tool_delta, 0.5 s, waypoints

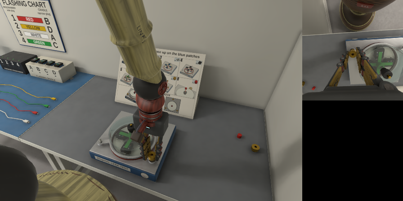R -10 518 378, 0 100 0, -92 0 40, 25. Base. Camera 1393, -2 61 79, 100 3 0

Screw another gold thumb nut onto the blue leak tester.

R499501503500499633475 B500500500
